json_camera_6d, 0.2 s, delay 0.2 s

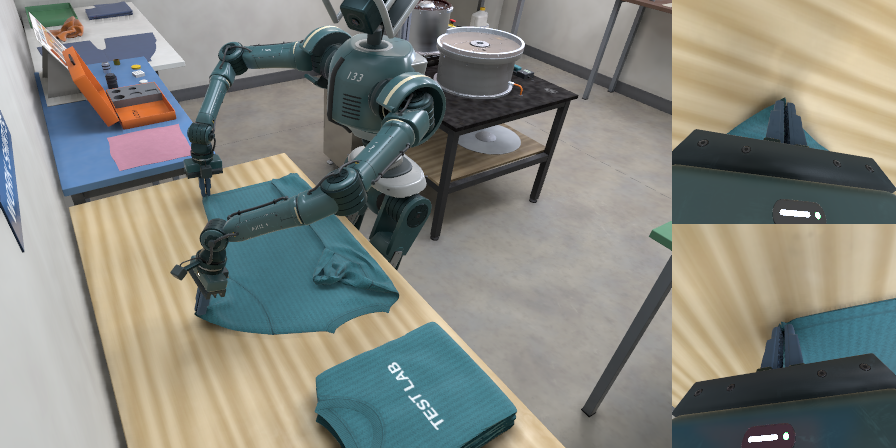R -426 -104 1625, -8 81 58, 89 -20 40, 5. L -326 202 1197, -29 85 44, -56 -52 64, 4. Base. Camera 1751, 2 -79 -61
{"right": {"position": [-0.426, -0.104, 1.625], "rotation": [-0.445, -0.551, 0.706, 0.892, -0.203, 0.404], "gripper": 0.005}, "left": {"position": [-0.326, 0.202, 1.197], "rotation": [-0.777, 0.062, -0.627, -0.561, -0.522, 0.643], "gripper": 0.004}, "base": [0.000, 0.000, 0.000]}

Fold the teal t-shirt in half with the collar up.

{"right": {"position": [-0.425, -0.106, 1.624], "rotation": [-0.445, -0.552, 0.705, 0.891, -0.197, 0.408], "gripper": 0.006}, "left": {"position": [-0.325, 0.197, 1.194], "rotation": [-0.777, 0.062, -0.626, -0.560, -0.522, 0.643], "gripper": 0.006}, "base": [0.000, 0.000, 0.000]}
